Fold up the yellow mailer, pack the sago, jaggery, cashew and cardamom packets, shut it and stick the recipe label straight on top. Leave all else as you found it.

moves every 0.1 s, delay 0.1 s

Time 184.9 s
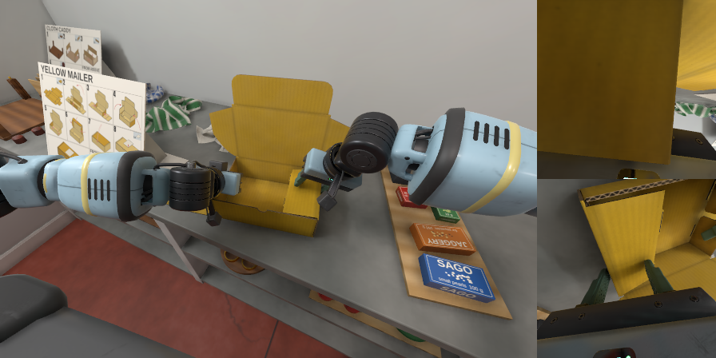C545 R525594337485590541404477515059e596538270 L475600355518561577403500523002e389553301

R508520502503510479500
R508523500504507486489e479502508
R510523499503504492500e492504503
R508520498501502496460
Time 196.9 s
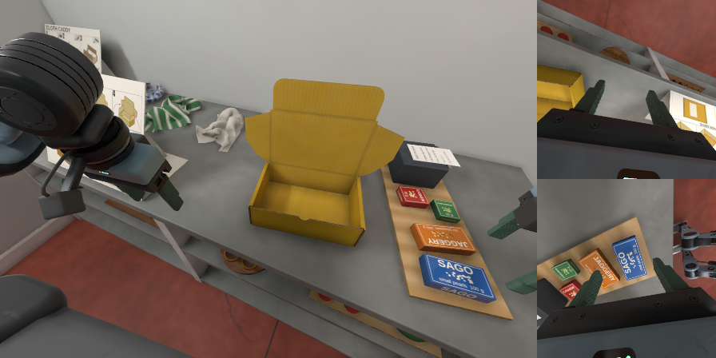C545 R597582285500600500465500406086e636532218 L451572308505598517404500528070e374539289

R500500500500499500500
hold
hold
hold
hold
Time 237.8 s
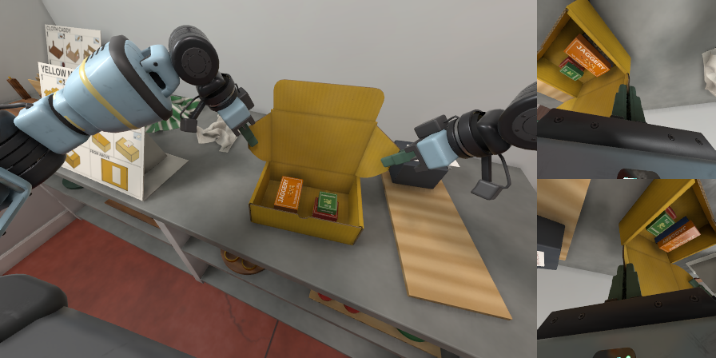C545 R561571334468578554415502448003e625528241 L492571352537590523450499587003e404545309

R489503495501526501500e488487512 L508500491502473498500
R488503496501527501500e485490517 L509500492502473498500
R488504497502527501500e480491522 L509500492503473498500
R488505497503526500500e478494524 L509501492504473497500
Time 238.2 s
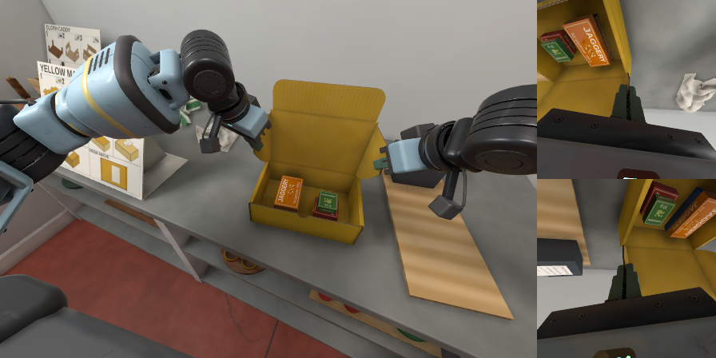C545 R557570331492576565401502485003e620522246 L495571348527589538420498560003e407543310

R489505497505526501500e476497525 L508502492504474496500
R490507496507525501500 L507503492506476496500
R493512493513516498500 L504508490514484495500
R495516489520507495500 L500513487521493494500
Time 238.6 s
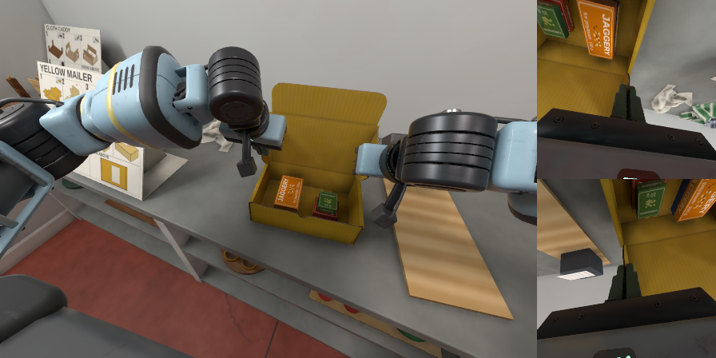C545 R552572329516569570403499523003e611520256 L498572344514584552403500526003e415543312

R498520488524502493500 L497515486525499494500
R499521490525500492500e491525513 L496517488526501495500e490518496
R500522491524499492500e488527515 L497518490525502495500e493519496
R501522493523499492500e486530515 L497518492524502496500e497521496
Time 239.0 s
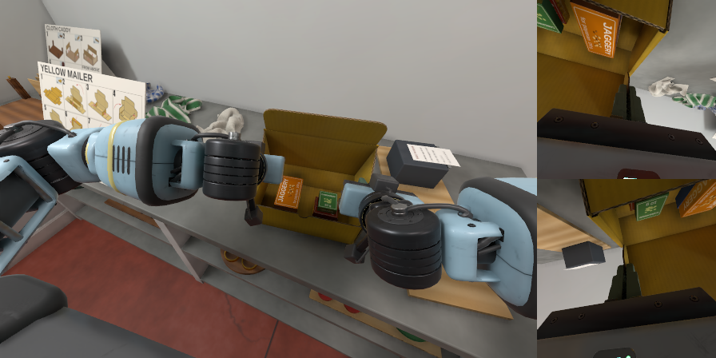C545 R549578324524539589404498527003e607529261 L498579339518559579402502521003e412550311

R501515496514500495500 L499511495515501498500
L500503498
hold
hold
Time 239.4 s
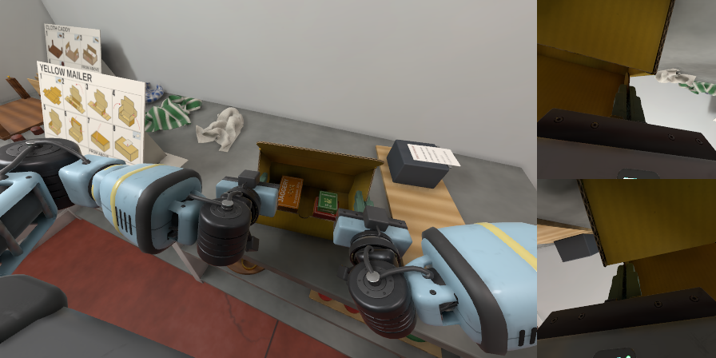C545 R549583322524517596403499524003e604537265 L497583336522539589403502523003e411556310

hold
hold
L501499500
L501498499
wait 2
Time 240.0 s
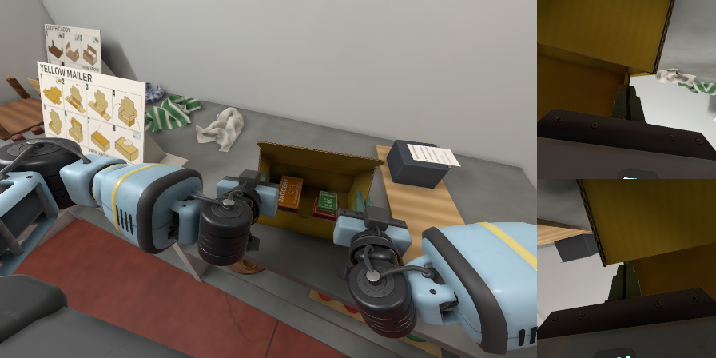C545 R549583322524517596403498525003e604537265 L497583336522539589403501523003e411556310

hold
R501502501500501499490 L503500503500500500525
L504498503499500500528
L499490489489501503500
L492480471479501506511e499485502
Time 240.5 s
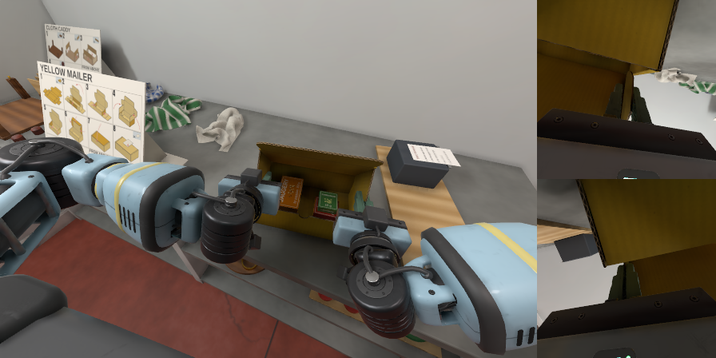C545 R549583322524517596403499525003e604537265 L498583337522539589403501523016e412556310

L487474467474501508500e500486502
L486474472472500508509
L487468476475505511500e499467502
L490458478481513515506e496443499
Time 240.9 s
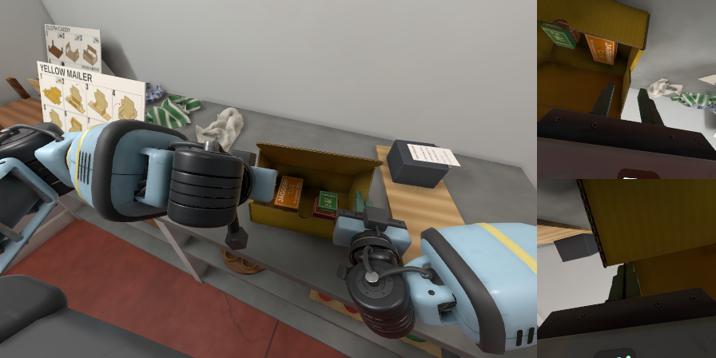C545 R549583322524517596403499525002e604537265 L493573325518570570403500524043e412550311

Re500501500 L496455482487519517500e497434495
L504458489493522518504e504437492
L514464497497524517500e511450493
L520471503501525516504
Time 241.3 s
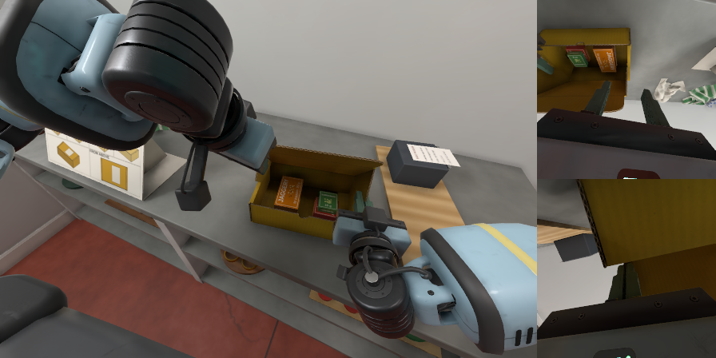C545 R549583322524517596403499525002e604537265 L492555317513585551414484549053e411525310

L524474506503527516500
L525475507504527515504
L526477508504527515500
L526482509504527515500
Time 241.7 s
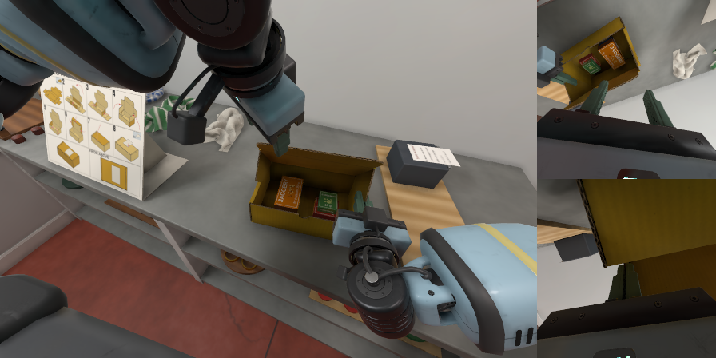C545 R549583322524517596403499525002e604537265 L501543319512587548445465576061e421514309

L529493514504527515500
L535505520505527515505
L539515524505527516500
L540520525504528516500e534506501
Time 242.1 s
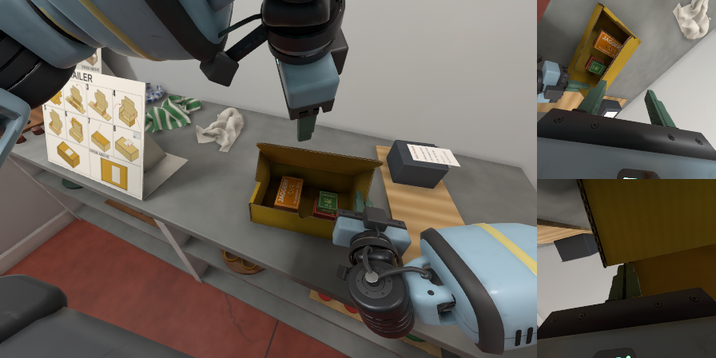C545 R549583322524517596403499525002e604537265 L514540324512587548488453588066e433512309

L528522513501521511500e523507501
L510523495497509505500e508508502
L498525485492502503500
L496528485486500503500
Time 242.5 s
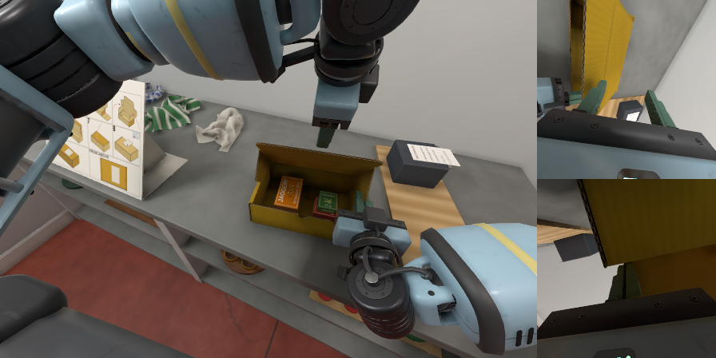C545 R549583322524517596403499524002e604537265 L525548329511588545522453586066e443515310

L497531490482500504500
L499534495482500505500
L500534502484500505500
L501532508485500504500
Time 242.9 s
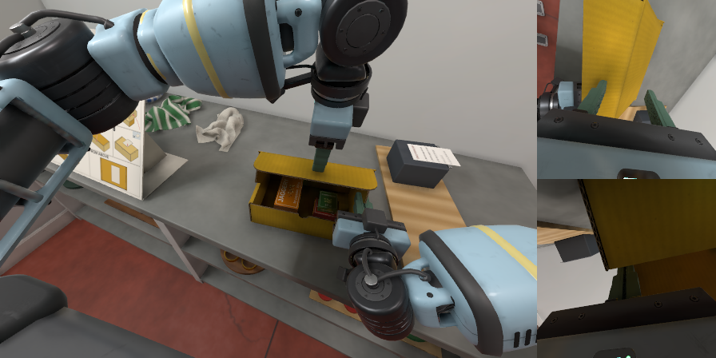C545 R549584321524516596403499524002e604538265 L524558325507596527524472593065e445522312

L501520507
R502498501499501500526 L499506500500499500500
R502499502 L498494495506499499500
R503500504500501500522 L498487494509500498500
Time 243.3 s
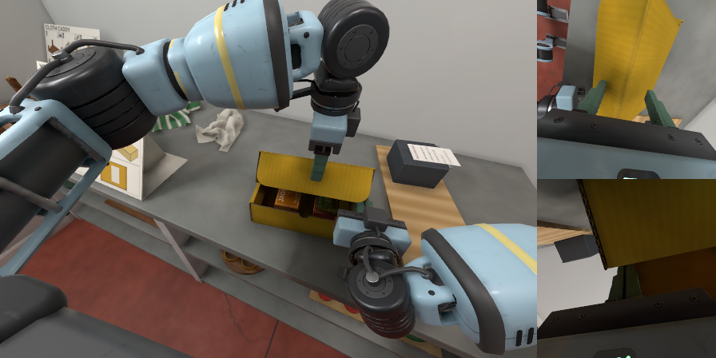C545 R549583322524517596403499525008e604537264 L525566326503599511525489596066e447527312

R502499496492501502500e504491496 L498489497508500498500e493490499
R496495479479500505500e510479490 L499495499e496493499
R493493470471499507500e514475486
R493494471469499508500e514475484 Le500500500
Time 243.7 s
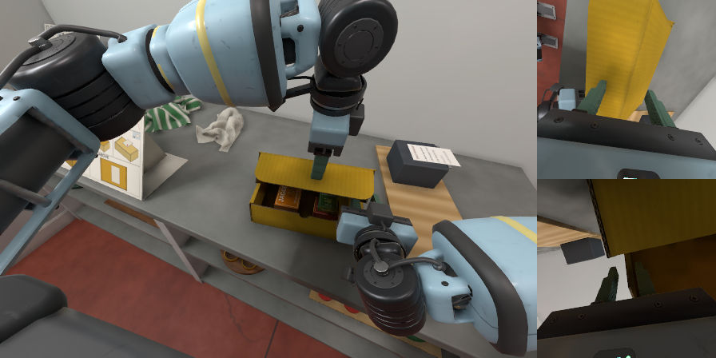C545 R549582319524531592403499525030e606533262 L524562324505598520524479595066e445523312

R499494477470499508500
R506494479471498509492
R521494484477496512500
R537495491484493514500
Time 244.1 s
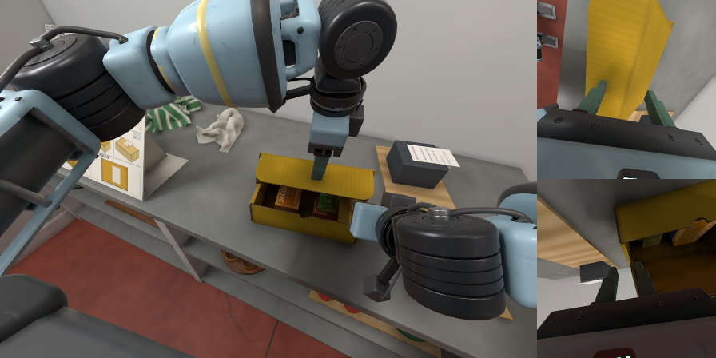C545 R549580308517569570403499524026e614524254 L524563324505598520524479595066e445524312

R544498505490490516496
R540500524493489519500
R532502539494489521497e514515475
R526502548495489521500e503513497
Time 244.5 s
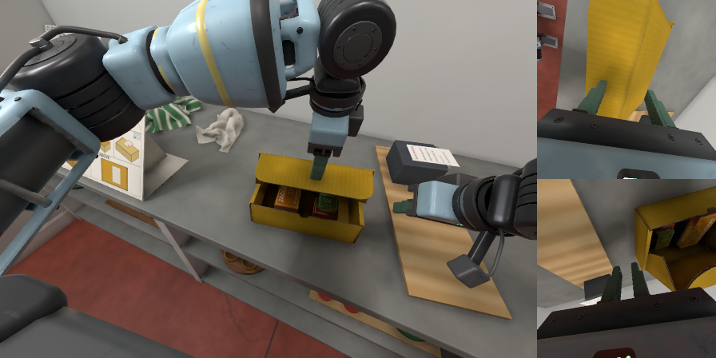C545 R565579311490582556403480512018e631530231 L524563324505598520524479595066e445524312

R517503549494490521500e495514516
R504505546492493521500
R494508542489495520500
R488507538488496519500
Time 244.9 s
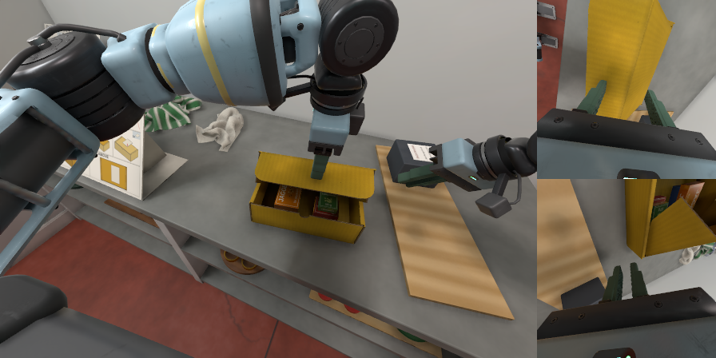C545 R572580330457579544413451503015e629535236 L524562324505598520524479595066e445523312

R486507534488496517500
R483508532489497516500
R474515529491498516500
R464522525493498515500e460522533
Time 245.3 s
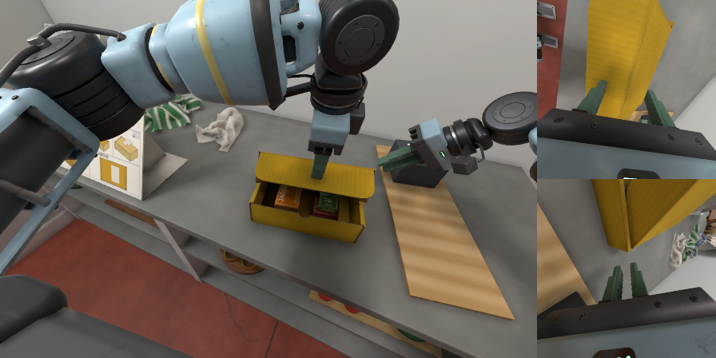C545 R567583345435571527428431509015e616544254 L524562324505598520524479595066e445523312

R459526518495499513500
R460525511498500510500
R467521501
R476513495500501501500 L500503501499500500500
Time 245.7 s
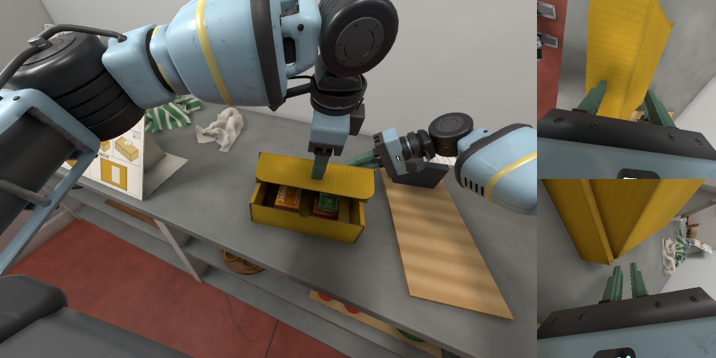C545 R550593353421558520443419514015e601554266 L524562324505598520524479595066e445524312

R487506495 L501511504495500501500
L502519508492500502488
L502521510497500501500
L502520509505500499492
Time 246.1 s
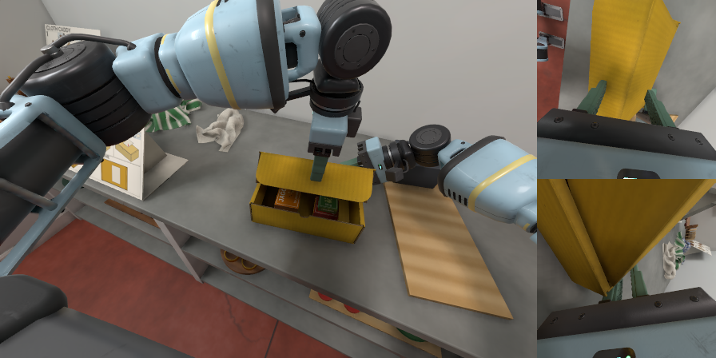C545 R543597352421558521444418514015e601557265 L525566325504599513524486596059e447526313

L501517502511500497500
L500516496514500497500e489502502
L499516494516500497500e490498501
L498517494516500496500
